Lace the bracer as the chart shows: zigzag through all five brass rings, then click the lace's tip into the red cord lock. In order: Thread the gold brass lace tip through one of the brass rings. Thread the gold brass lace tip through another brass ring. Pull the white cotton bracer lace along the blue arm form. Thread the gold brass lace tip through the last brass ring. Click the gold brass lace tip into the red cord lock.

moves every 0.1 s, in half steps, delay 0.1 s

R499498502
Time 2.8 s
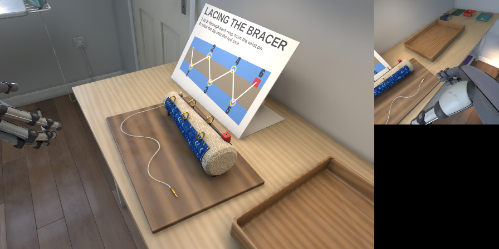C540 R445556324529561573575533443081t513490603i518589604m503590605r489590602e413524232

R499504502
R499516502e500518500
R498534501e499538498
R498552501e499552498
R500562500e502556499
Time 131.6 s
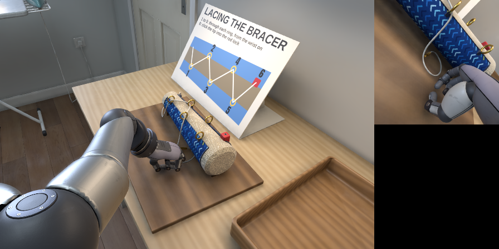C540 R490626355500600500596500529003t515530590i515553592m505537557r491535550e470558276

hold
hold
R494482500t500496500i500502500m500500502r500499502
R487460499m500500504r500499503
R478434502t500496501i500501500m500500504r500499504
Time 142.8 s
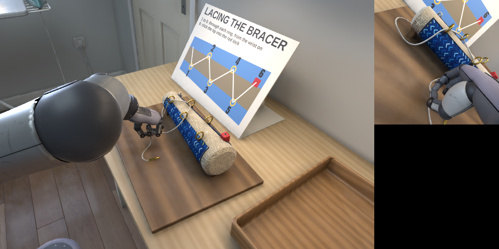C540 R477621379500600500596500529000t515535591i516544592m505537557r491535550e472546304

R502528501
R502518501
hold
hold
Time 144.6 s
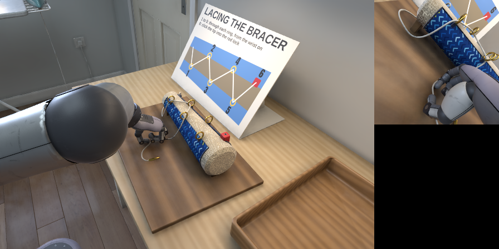C540 R478626379500600500596500529007t514525591i515553592m506537562r491534555e472549306

R498480501
R498470501
R498466501
R498470501
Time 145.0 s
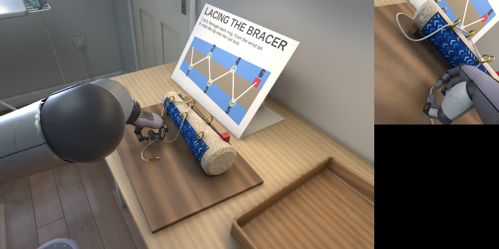C540 R478623379500600500596500529007t514525591i515553592m506537562r491534555e472547305

hold
hold
hold
hold
Re497492505
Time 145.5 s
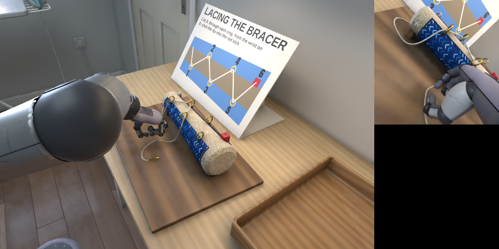C540 R478620379500600500596500529007t514525591i515553592m506537562r491534555e471546304

Re485466514
Re472442526
R497498503e460428534
Re451426540
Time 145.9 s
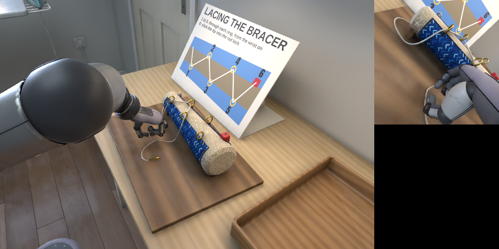C540 R478620379500600500596500530007t514525591i515553592m506537562r491534555e469541306

R498498501e446428544
Re439432548
Re439440548
R499496498499494498500e456460529
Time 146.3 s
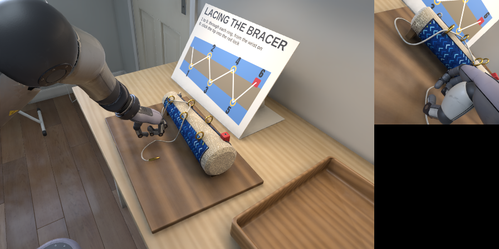C540 R478620379500600500596500530007t514525591i515553592m506537562r491534555e460528314

R499494496499488498500e478478504
R500490492500480500500
R499488490500472500500
R499484488500464500500
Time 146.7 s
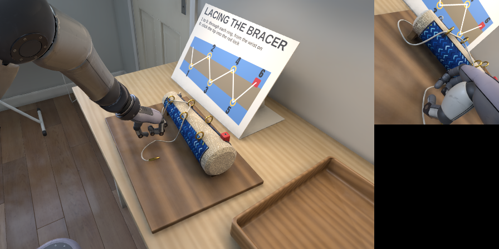C540 R478619378500600500593500537007t514525591i515553592m506537562r491534555e454522316

R499484488500460500500
R498484486500458500500
R500486485500458500500
R500486485500458500500
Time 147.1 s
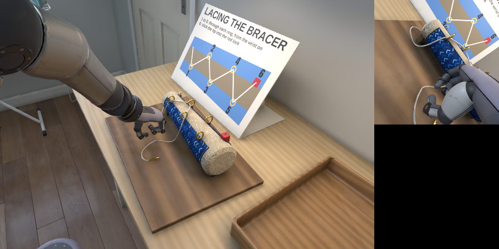C540 R478616376500600500581500559007t514525591i515553592m506537562r491534555e455521308

R501488487500458500500
R499490488500458500500
R499492488500456500500
R498494486500456500500
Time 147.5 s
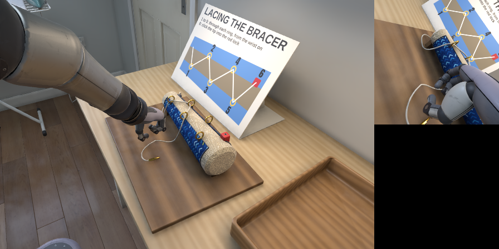C540 R478615373500600500562500579007t514525591i515553592m506537562r491534555e454520301

R500494485500456500500
R501494487500458500500
R501492489500458500500
R499492490502458499500
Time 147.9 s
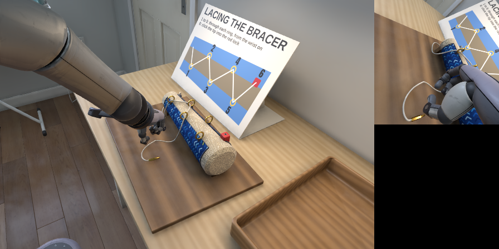C540 R478614371500600500538500592007t514525591i515553592m506537562r491534555e447515305

R500494485500458500500
R500498484500458500500
R500498485500458500500e502504516
R498496486500456500500
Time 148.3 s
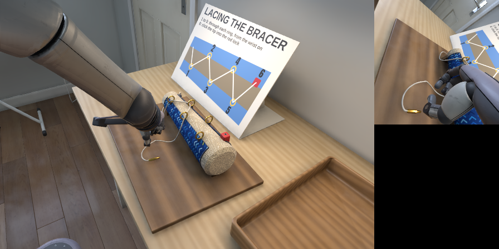C540 R479613368500600500513500599007t514525591i515553592m506537562r491534555e443513312

R499496488500456500500
R500496485498458501500
R500496485498458501500
R499496488500462500500
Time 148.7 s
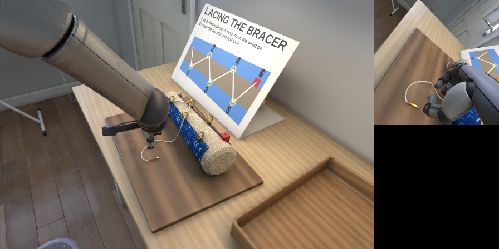C540 R479612365500600500485500599007t514525591i515553592m506537562r491534555e445514313

R499496490500468500500
R500498492500476500500
R498498494500482500500
hold
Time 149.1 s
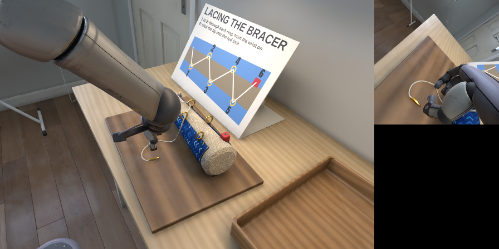C540 R479612363500600500467500594007t514525591i515553592m506537562r491534555e447516313

hold
hold
R498518499
R497540497500498500500e522518506
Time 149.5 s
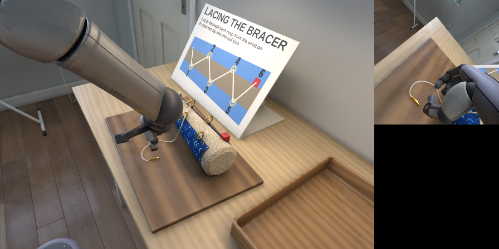C540 R479612363500600500464500593007t514525591i515553592m506537562r491534555e447516313

R495560495500496500500
R495566495
R497556497
R498540499499498498500
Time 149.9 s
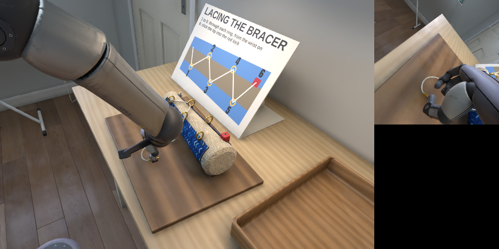C540 R479623362499600500462499593007t514525591i515553592m506537562r491534555e453520314

R498520501
hold
R498502501500500500500
hold
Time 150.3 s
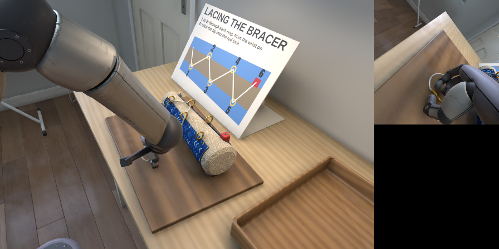C540 R479626362500600500461500592007t514525590i515553591m506537562r491534555e456523314

Ri499501501
Rt500504500i500497501
R499500498t500505500i500496500
R499502496i500495500
Ri500496500
R499500496t500502500i500496501
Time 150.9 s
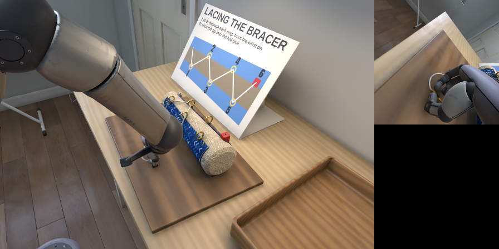C540 R479626362500600500461500592001t514529590i515550591m506537562r491534555e456524314

Ri500496501
Rt500503500i500496500
Rt500499500i500500501
Rt500501499i500499499m500500499r500500499
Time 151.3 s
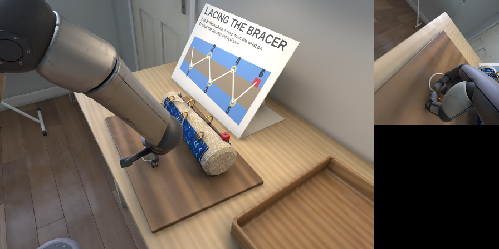C540 R479626362500600500461500592000t514531590i516546592m506537562r491534555e456524314

Rt501502498i501498498m500500497r500500498
Rt501503499i501497499r500500497
R498500501m500500497
Rm500500497r500500498
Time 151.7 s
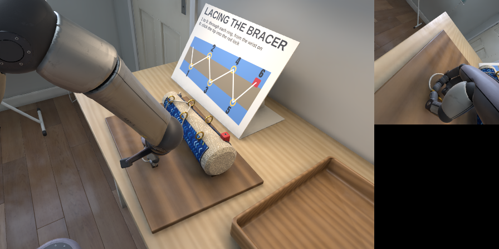C540 R479626362500600500461500592000t515531590i516545591m506537560r491534553e456524314

Rr500501498
Ri500498499m500500498
R498494501
R498486501
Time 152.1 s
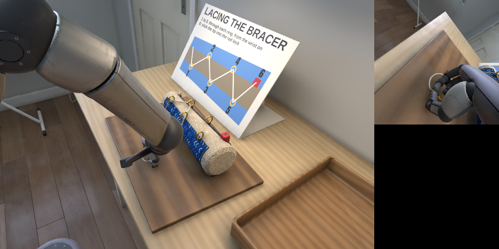C540 R479626362500600500461500592000t515531590i516545591m506537557r491534551e456524314

R498478501500504500500
R498472501502510499500
R498470499502520499500
R499470496503530497500t500503499i500497499m500500499r500501499
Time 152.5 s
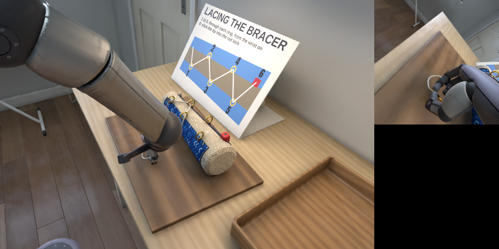C540 R479623362500600501465499594000t515531590i516545591m506537556r491535551e454522313

R501470496503538497500e472472474
R501468496503542497500
R501468496504542499500
R499466496504542499500
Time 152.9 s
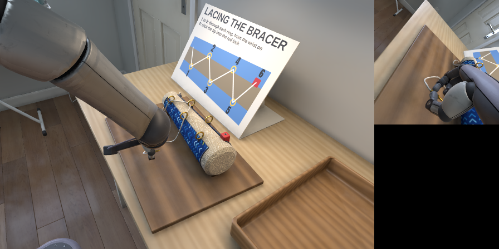C540 R479617361502600503488497599000t515532590i516545592m506537556r491536550e450517308

R501468496504542499500
R503468497503544497500
R504468499503544497500
R506468500504544499500
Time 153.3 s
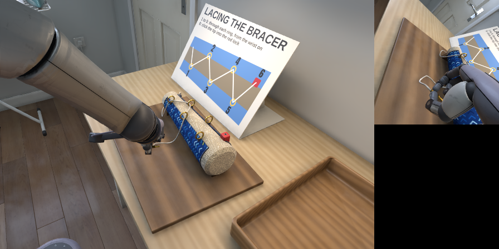C540 R480612360504600505515495599000t515532590i516545592m506537556r491536550e445513301

R508468500502542499500
R511470501502542499500
R513470503500544500500
R518472503501544502500e494500477
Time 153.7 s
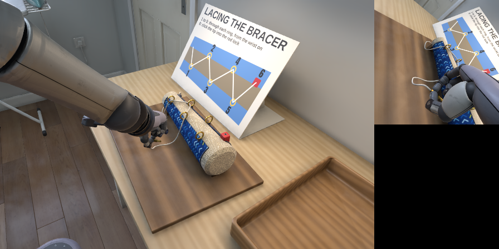C540 R482606360505600505541493591000t515532590i516545592m506537556r491536550e441511295

R520472505501544502500e496500487
R522474506501542502500e495498497
R527474507499542502500e486490518
R529476509499544502500
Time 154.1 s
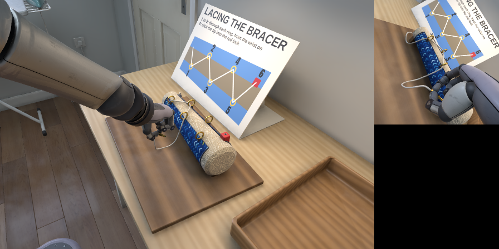C540 R486602361505600504564494577000t515532590i516545592m506537556r491536550e440511292

R529476509499544504500
R531476508499544504500
R531476508499542504500
R531478508497542505500
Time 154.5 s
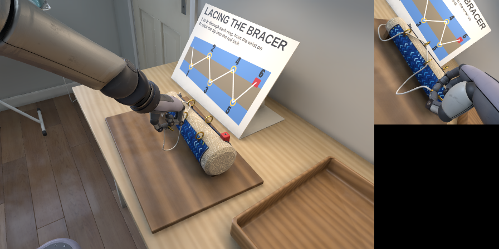C540 R492597362503600502583496556000t515532590i516545592m506537556r491536550e438509297

R527478509497538505500
R523480508499534502500
R516486506499526502500
R510490506500518500500
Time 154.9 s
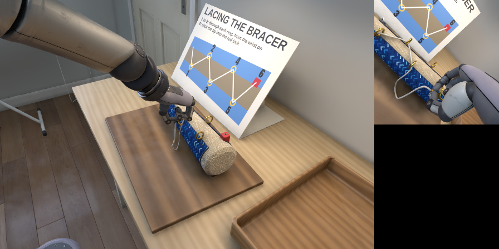C540 R497594363501600500594499535000t515532590i516545592m506537556r491536550e439510301

R505494503
R502496501500504500500
hold
R498498501
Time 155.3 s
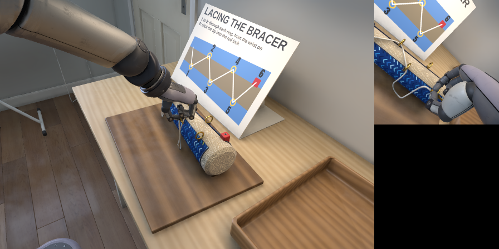C540 R498593363500600500596500529000t515532590i516545592m506537556r491536550e439510303

hold
hold
hold
hold
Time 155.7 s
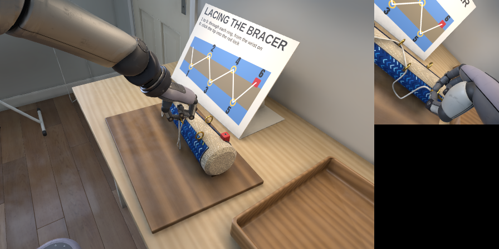C540 R498593363500600500596500529000t514532590i516545592m506537556r491536550e439510303

hold
Ri501496498
hold
Re508504492
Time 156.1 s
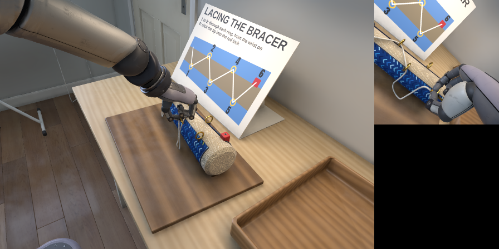C540 R498593363500600500596500529000t514532590i516545592m506537556r491536550e439510303

Re529516469
Re550532447
Re563546435
Re565556436
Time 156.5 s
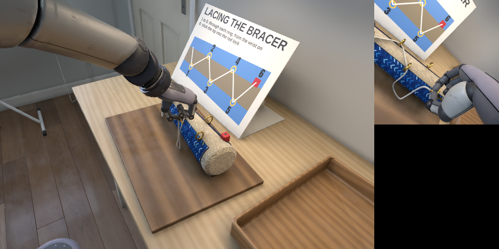C540 R498593364500600500596500529000t514531590i516544592m506537556r491536550e443512299

Re565564441
Re562572448
Re558576453
Re551578461
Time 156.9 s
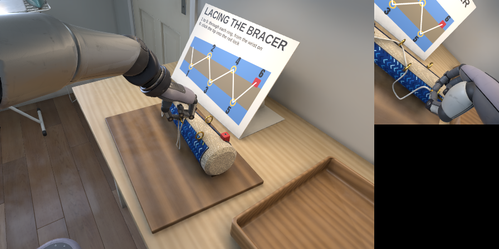C540 R498593364500600500596500530000t514531590i516544592m506537556r491536550e455523288

Re545576469
Re541574476
R500498500e529556484
Re514532492
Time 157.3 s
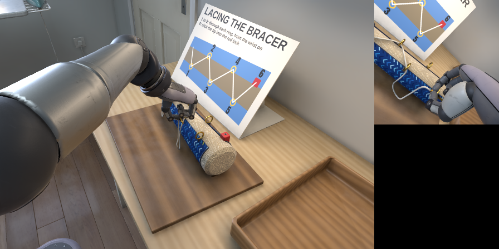C540 R498593364500600500596500529000t514531590i516544592m506537556r491536550e464537282

hold
R496498501
hold
hold
